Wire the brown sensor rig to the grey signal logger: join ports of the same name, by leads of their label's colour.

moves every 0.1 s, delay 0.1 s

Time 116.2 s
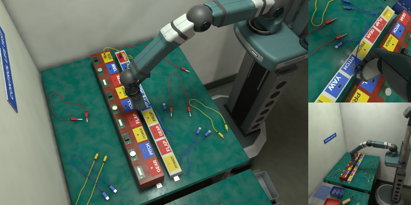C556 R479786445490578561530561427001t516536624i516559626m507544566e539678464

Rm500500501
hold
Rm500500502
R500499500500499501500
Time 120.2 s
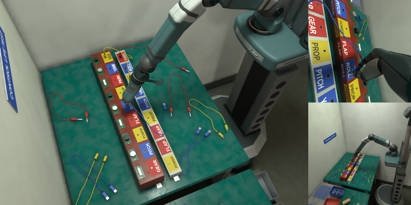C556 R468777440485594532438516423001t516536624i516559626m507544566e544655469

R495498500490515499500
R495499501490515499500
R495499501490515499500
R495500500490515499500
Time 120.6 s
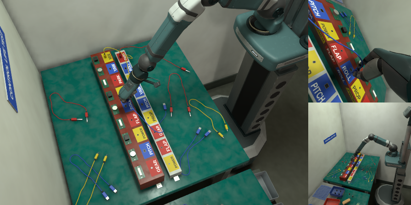C556 R466776439491597522424508436001t515536624i516559626m507544566e543655470

R495500500489515499500
R496501501489515499500
R496502501489515499500
R497504501489515499500
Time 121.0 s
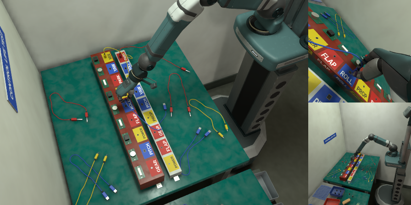C556 R464776439497600507411500455001t515536624i516559626m507544566e543655472

R498505501490513499500
hold
R500501501499502500500
hold
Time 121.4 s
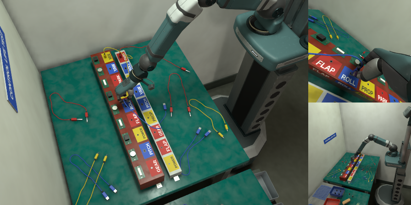C556 R464778438498600494404497471001t515536624i516559626m507544566e542657472

hold
R500500499503495502500
R500500498507490505500
R501501498508488506500
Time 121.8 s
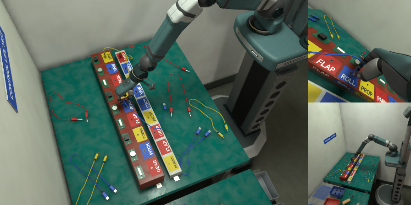C556 R464778438496600497406496467001t515536624i516559626m507544566e542657472

R501501498508488506500
R501501498508488505500
R501502497507489505500
R501503498504493503500
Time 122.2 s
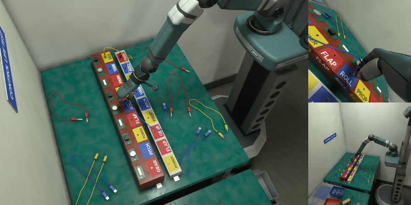C556 R464778438487599508414493449001t515536624i516559626m507544566e542657471

R500503499
R501502500
R502502500500500500500
R501501498
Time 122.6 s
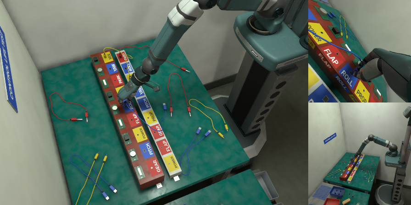C556 R464780438485598510416493446001t515536624i516559626m507544566e542658470

R500500497
R500500498499501499500
R500501500497504498500
R500501501495507497500
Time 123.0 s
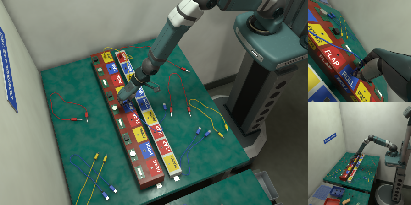C556 R464780437486599509416493447001t515536624i516559626m507544566e542658470

R499500501493509497500
R499501502493509497500
R499502503495508497500
R499503503497505498500
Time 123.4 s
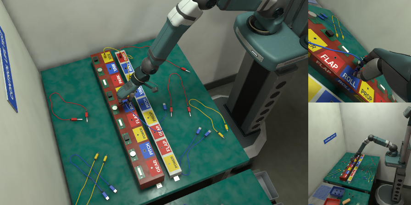C556 R464780437491600502410492458001t515536624i516559626m507544566e542659471

R500503503t501508498i501491498m500500499
R500503503500501500500t501509497i501490497m500500498
R499503502t501510497i502488496
Rt501512496i502487495m500501498
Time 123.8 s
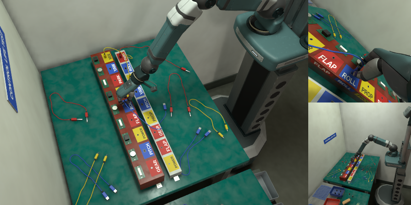C556 R464780438492600499408492462000t516537624i516559626m507544564e541659471

R500503501500500500500t501513496i503486495
Rt501514495
Ri502486495
hold
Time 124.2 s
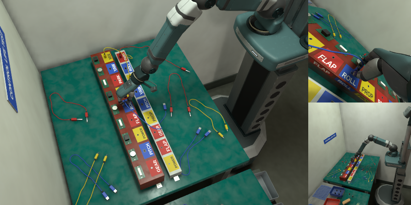C556 R463781438492600499408492463000t516537624i517559625m507545563e541659471

R500503501t501520493i503480492
R500505501t502525489i505475489
R500507501
R500509501
